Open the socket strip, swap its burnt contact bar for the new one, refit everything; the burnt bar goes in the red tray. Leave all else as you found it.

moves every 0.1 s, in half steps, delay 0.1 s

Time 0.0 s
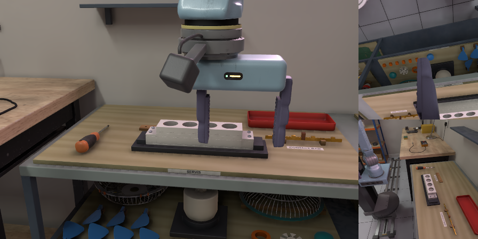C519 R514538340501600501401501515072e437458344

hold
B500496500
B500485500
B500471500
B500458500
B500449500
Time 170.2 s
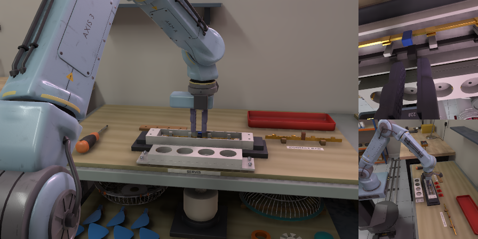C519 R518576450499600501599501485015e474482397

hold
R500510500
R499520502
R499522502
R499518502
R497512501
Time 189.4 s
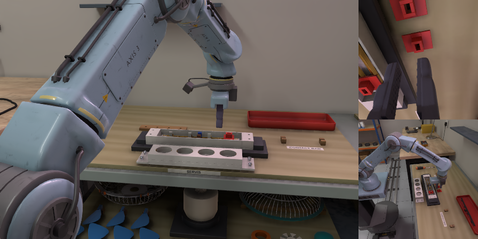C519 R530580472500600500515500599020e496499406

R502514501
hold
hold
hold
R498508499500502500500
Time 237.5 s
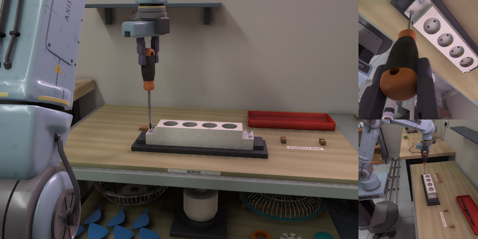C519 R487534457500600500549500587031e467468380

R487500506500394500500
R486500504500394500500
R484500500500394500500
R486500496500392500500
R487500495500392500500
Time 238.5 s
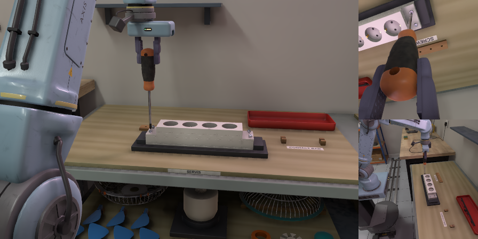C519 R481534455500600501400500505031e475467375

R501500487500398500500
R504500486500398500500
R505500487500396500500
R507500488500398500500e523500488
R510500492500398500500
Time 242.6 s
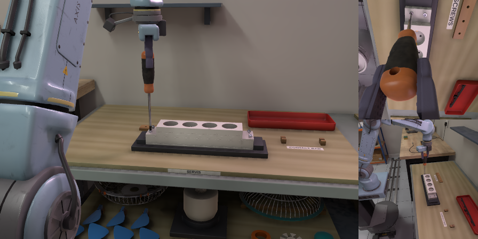C519 R485535458500600501506499600031e469468380

R513504494500608500500
R511504490500608500500
R509504489500608500500
R507504488500608500500
R503504488498608499500
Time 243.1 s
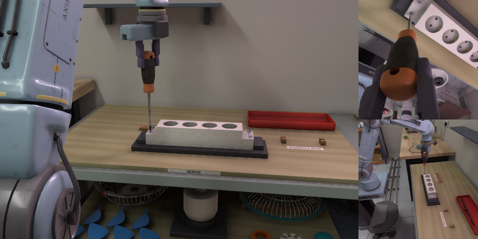C519 R488535455499600501588500548031e465468379

R499504486498610499500
R496504486500608500500e485494491
R494504487500604500500
R494498490500578500500
R498492496500536500500
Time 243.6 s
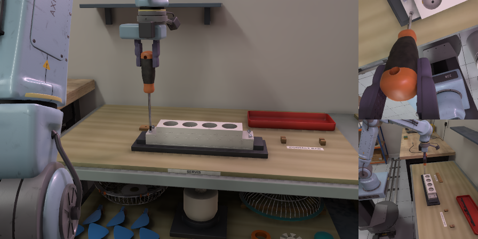C519 R488536452499600500588501452031e460467377

R502488501500486500500
R505492508500436500500
R505496512500404500500
R504500514500396500500
R501500514499396502500
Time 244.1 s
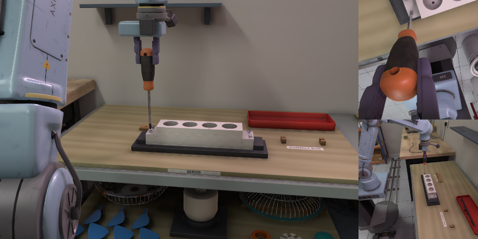C519 R488534453500600501600500494031e463467378

R499500513500394500500
R496500514500392500500
R493500512500392500500
R491500511500392500500
R489500507500394500500
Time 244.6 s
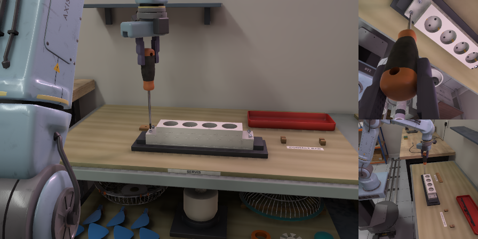C519 R488534457500600500566500575031e467468379

R487500506500394500500
R486500504500394500500
R487500499500394500500
R486500496500394500500
R487500495500392500500
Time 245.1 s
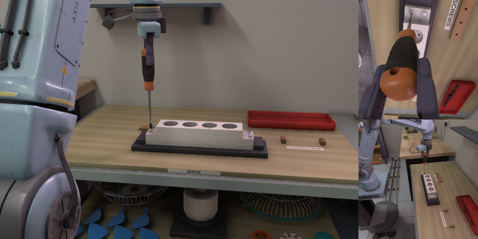C519 R484534458500600501461499592031e471468378

R488498493500394500500
R492498490500394500500
R493500489500392500500e520496486
R494500487500394500500
R498498485500396500500
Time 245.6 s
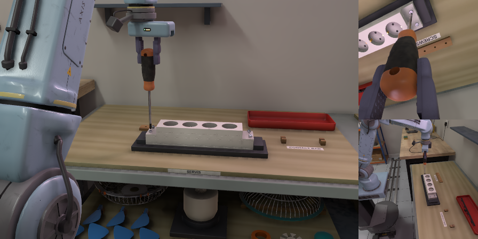C519 R481534455500600501401500515031e475467375

R499500486500396500500
R503500488500396500500
R507500488500398500500
R509500489502398501500
R511500490502398501500
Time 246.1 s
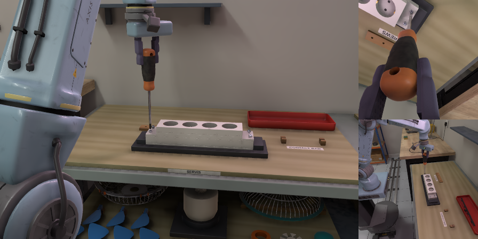C519 R482534452500600501432500427031e479466372

R511500493500398500500
R510498494500402500500
R513500498500402500500
R514500499500400500500
R512500503500398500500
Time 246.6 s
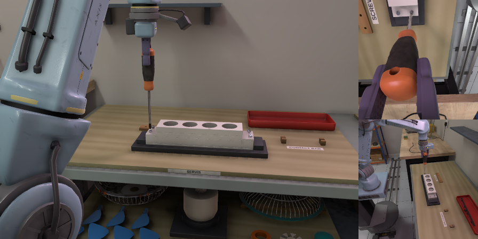C519 R485534450500600501521501402031e484467370

R513500505500398500500e533512503
R512500507500404500500
R509506505500436500500
R501512503
hold
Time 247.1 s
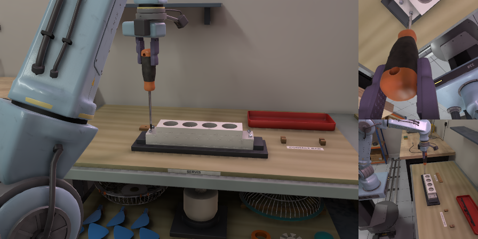C519 R488534451500600500582500443031e490469371

R500504500500500500500
hold
hold
R495502497500544500500
R491502492500588500500
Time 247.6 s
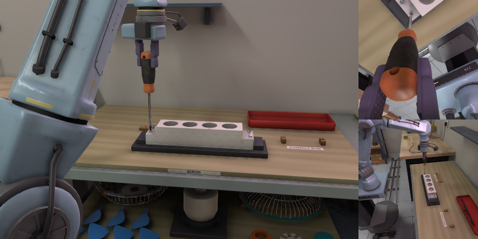C519 R488535451500600501581500441031e489469371

R487502495500602500500
R488502497500602500500
R487502499500602500500
R487502502500602500500
R485502505500604500500
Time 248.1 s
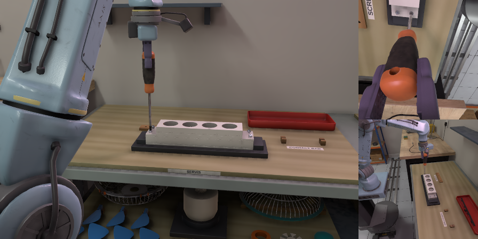C519 R484535450500600501498501400031e482466371

R488502509500602500500
R489502510500602500500
R491502511500602500500
R493504512503604499500
R496502514500602500500
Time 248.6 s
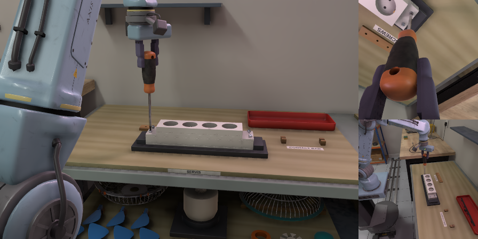C519 R481535452500600500416500445031e476466373

R500502516500604500500
R501504514500602500500e492506514
R504504514501604498500e493506512
R508502514500606500500
R511502513500608500500
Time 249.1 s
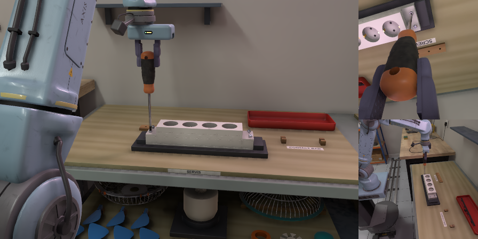C519 R481536456500600500408500540031e473468377

R513502510501606498500
R514502508501610498500
R514502504501608498500
R515502502501608498500
R514502499501606498500
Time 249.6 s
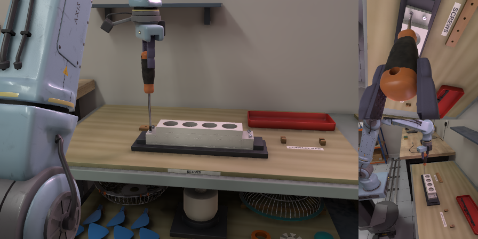C519 R485536458500600500487499599031e469469380

R514502496500606500500
R514502492500608500500
R512502491500608500500
R509502489499608497500
R505502487499606497500
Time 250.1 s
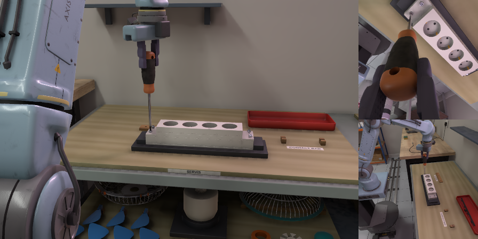C519 R488536456499600501577500563031e465468380

R504502486500606500500e486494492
R501502487500608500500e486496492
R496502486498608499500e481496493
R494502487498604499500
R494498490500578500500
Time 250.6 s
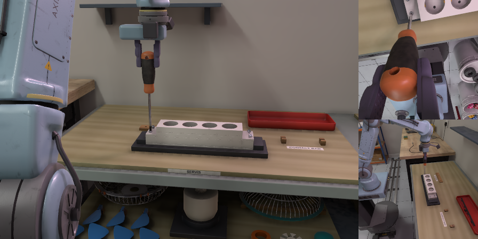C519 R488536452499600501595501468031e460467378

R498492496500536500500
R501488503500486500500
R505488508500436500500
R506496510500406500500
R504500514500398500500
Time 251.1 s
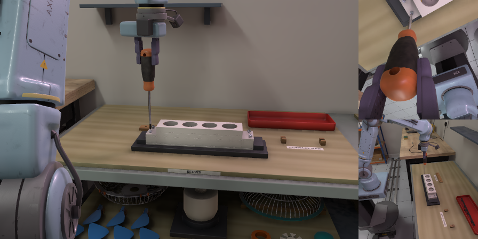C519 R488534452499600501596501474031e461467378

R501500514500392500500
R499500513500394500500
R496498514500394500500
R493498512500394500500
R489500510500394500500
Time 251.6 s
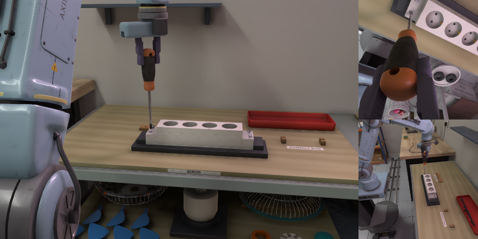C519 R488534456500600501573500568031e466468380

R489500507500392500500
R487500506500394500500
R486500504498394499500
R486500501498392499500
R485502498500392500500
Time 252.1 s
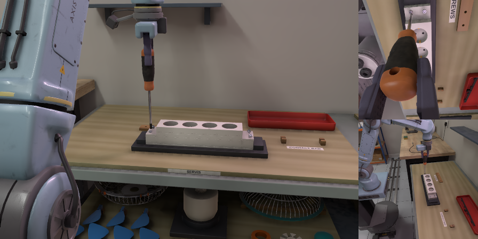C519 R485534458500600500481500598031e470468379

R488500493500392500500
R489498491500394500500
R490500489500392500500
R493500489500394500500e520496486
R495498488500394500500
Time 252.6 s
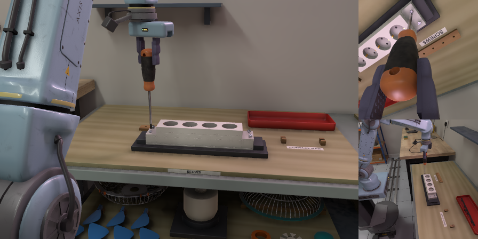C519 R481534456500600501406500535031e474467376

R498500487500396500500
R499500486500398500500
R504500486500396500500
R505500487500398500500
R506500490500398500500
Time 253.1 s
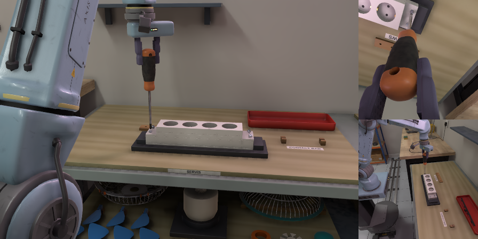C519 R482534452500600501419501441031e478466372

R510498492500398500500
R511498493500400500500
R513500494500402500500
R514500496500400500500
R513500501499398502500
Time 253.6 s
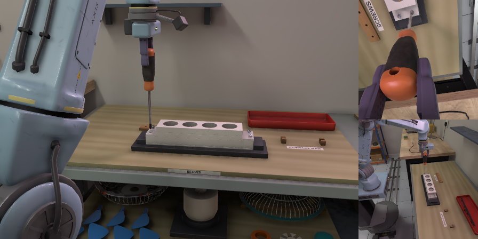C519 R484534450500600501502501400031e483466370

R512500503499398502500
R513500505500398500500e533512503
R512500507500402500500
R509508505500436500500
R502512501502476501500
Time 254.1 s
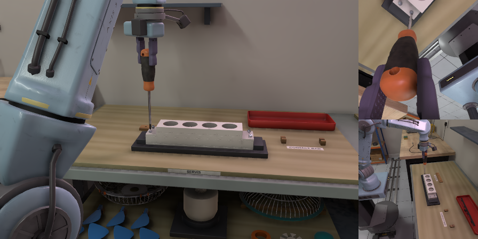C519 R488534451500600500581500441031e490469371

R500510500
R500504500500500500500
hold
hold
R497502498500542500500
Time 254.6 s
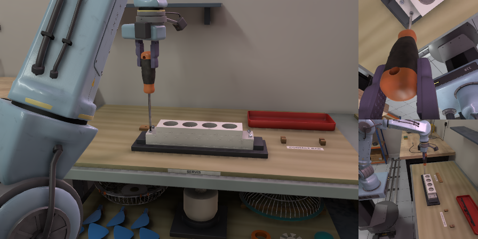C519 R488536451500600501583501445031e490469371

R491502495500586500500
R487502495500602500500
R486502496500600500500
R489502498500574500500
R496502500500534500500
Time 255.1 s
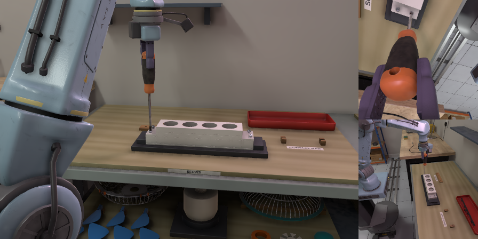C519 R485536450500600501523501403031e484467371

R499502502500512500500
hold
R500502500
hold
hold
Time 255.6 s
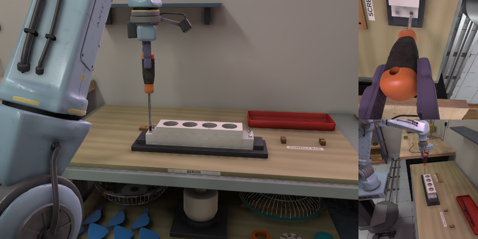C519 R485536450500600501515501401031e483467371

R497502501500518500500
R495502501500544500500
R492502502500562500500
R492502505500566500500
R493502503500552500500
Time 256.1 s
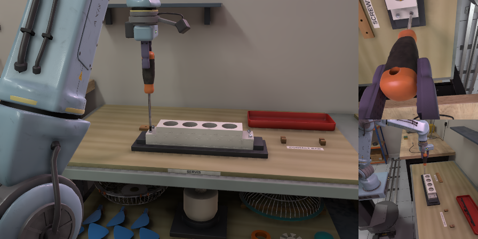C519 R484536450500600501483501401031e481466371

R497502501502526501500
R500502500
hold
hold
hold
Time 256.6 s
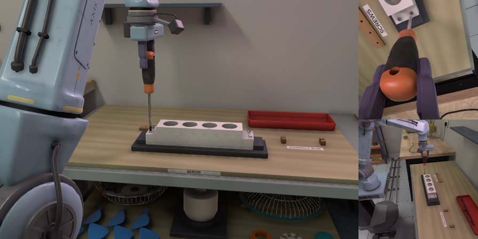C519 R483536450500600501468501405031e480466371

R502500501500496500500
R502498501500488500500
R503486502500482500500
R506476506502474501500
R508482510502450501500
R512492514500422500500
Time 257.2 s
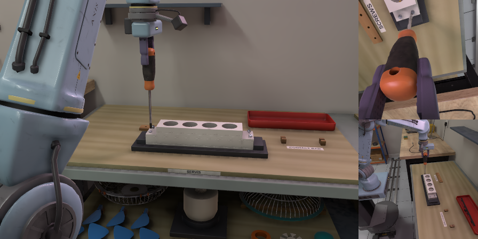C519 R484532451500600501485501401031e482467371

R515500518498408499500
R515500518500402500500
R514500520500406500500
R514500520500414500500
R509504520500434500500
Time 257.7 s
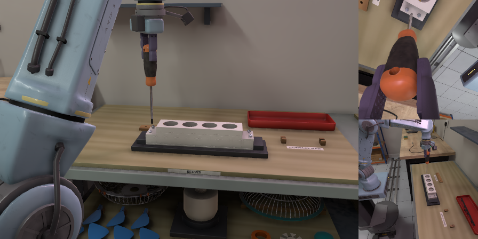C519 R487532456500600501559500419031e487470375

R505506515500456500500e522514513
R502504508500476500500e515510509
hold
hold
hold
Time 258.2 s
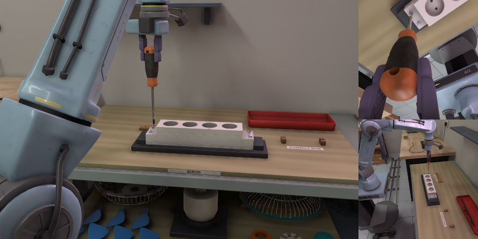C519 R489533459500600500584500446031e492473378

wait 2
R500502500
R500504500
R500508500
R500510500
R500508500
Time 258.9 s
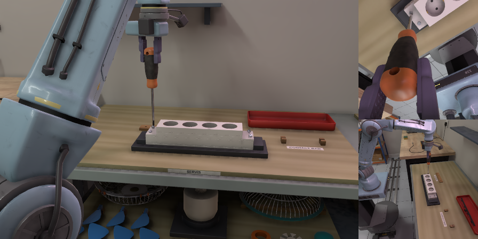C519 R489535459500600501584500446031e492473378

R500504500500498500500
hold
hold
R495504497500544500500
R490504494500588500500
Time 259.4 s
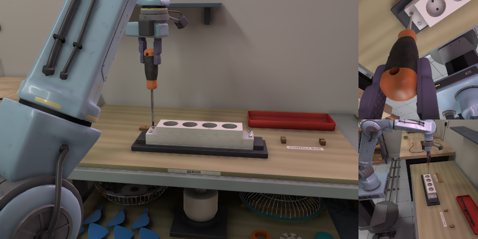C519 R489535458500600501577501436031e491473378

R487504495500602500500
R488504497500602500500
R487504499500604500500
R486504501500604500500
R485504505500606500500
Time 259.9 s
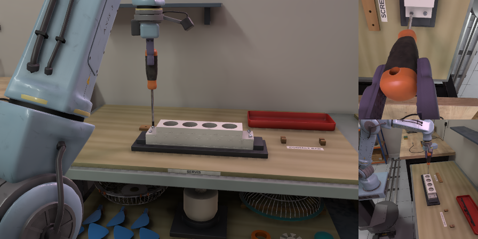C519 R485535458500600501491501400031e484470377

R486504508500604500500
R488504509500604500500
R491504511500604500500
R494504515500604500500
R496504514500604500500
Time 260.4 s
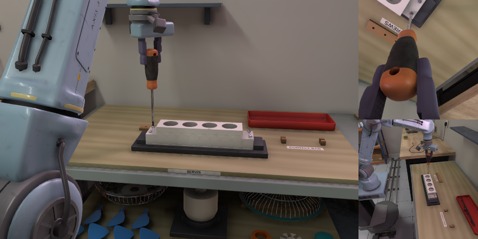C519 R482535460500600501412500452031e477470380

R498504515500606500500
R501504514500608500500
R504504516500610500500e489506514
R506504513501608498500e492506514
R509504512501610498500
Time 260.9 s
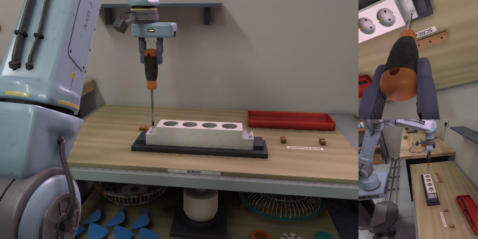C519 R483535464500600500412500548031e473471384

R513504510501610498500
R514504508500610500500
R516504505500614500500
R515504502501616498500
R514504499501614498500
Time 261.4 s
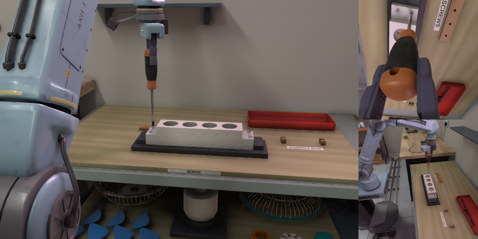C519 R486535465500600500497500600031e469473387

R515504495500614500500
R513504494500612500500
R510504492498610499500
R507504488499608497500
R505504487501610498500
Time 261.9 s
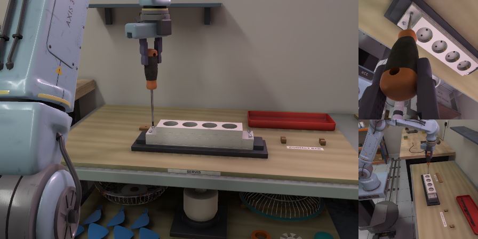C519 R489535463499600500585500553031e464472387

R504504486500608500500
R501504487498608499500
R496504486498610499500
R494502487498602499500e478498494
R495496492498566499500
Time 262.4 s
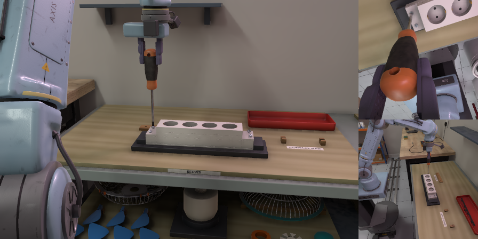C519 R489535459499600500590501457031e458472386

R498490496500522500500
R502490504500464500500
R506494510500418500500
R506498513500398500500
R502500513500394500500
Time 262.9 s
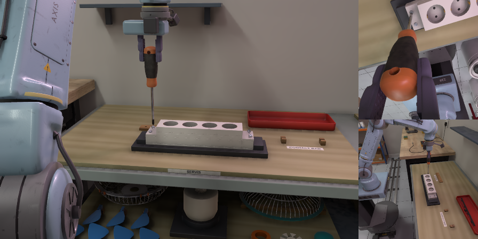C519 R490533461500600500600500496031e461472386

R499500513500394500500
R496500514500394500500
R495500513500394500500
R491500511500394500500
R489500510500394500500
